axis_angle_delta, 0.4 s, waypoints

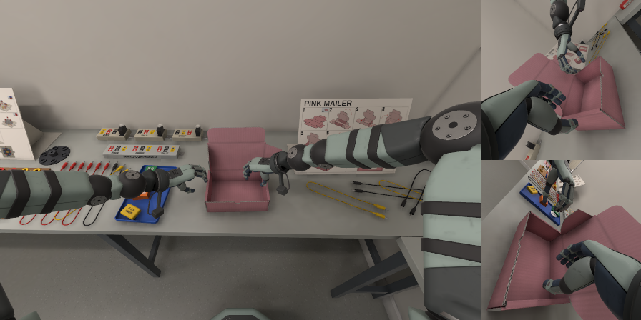R 536 -47 912, 7 10 -99, 50 86 12, 44, tips 12 11 105, 18 67 105, 3 68 106, -10 69 102. L 508 138 924, 25 -34 -91, -52 74 -42, 40, tips 13 -13 104, 18 -66 105, 4 -66 105, -10 -66 102. Base. Head 0 47. Camera 133 4 1447, 68 0 -73, 0 -100 0

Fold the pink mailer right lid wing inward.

right position: -0.2 -7.2 1.2; rotation: 0.87 -0.48 -0.12 16.4; gripper: 4.0; thumb: 0.0 0.2 0.0; index: 0.0 -0.1 0.0; middle: 0.0 -0.2 0.0; ring: 0.0 -0.3 0.0
left position: 1.4 -5.9 -1.6; rotation: 0.81 0.56 -0.20 17.1; gripper: 4.0; thumb: 0.0 0.0 0.0; index: 0.0 -0.1 0.0; middle: 0.0 0.0 0.0; ring: 0.0 0.0 0.0
base: 0.0 0.0 0.0
